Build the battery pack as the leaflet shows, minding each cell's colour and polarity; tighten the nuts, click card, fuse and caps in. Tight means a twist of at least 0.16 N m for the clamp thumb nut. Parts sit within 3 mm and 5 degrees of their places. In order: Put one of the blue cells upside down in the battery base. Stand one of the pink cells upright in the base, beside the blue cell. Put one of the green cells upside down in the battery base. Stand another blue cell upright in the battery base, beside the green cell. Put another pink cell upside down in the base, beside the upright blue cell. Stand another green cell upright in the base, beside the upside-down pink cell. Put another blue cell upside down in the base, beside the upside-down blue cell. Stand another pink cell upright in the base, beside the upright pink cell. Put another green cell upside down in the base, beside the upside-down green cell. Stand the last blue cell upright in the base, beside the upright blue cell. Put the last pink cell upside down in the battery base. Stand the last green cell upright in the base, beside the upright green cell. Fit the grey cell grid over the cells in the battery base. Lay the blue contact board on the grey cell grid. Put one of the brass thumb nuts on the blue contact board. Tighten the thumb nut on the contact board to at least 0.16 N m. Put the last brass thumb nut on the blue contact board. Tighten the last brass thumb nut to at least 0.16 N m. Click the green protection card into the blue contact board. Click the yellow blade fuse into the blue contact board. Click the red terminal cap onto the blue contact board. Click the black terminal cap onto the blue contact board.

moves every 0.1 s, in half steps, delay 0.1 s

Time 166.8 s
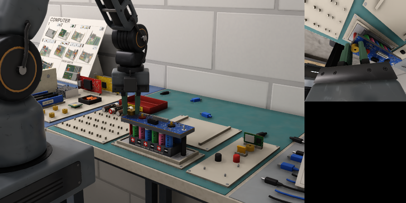C517 R485582496500600500600500493020e455468450

R500500500500614500500
R500500500500616498500
R500500500498616498500
R500500500498616500500
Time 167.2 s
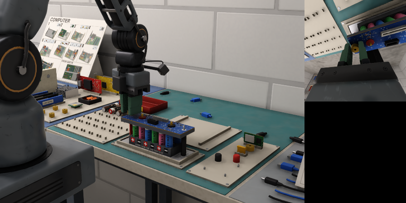C517 R485582496500600500558500419020e455468450

R500500500498616500500
R500500500498614498500
R500500500498614498500
R500500500500616500500
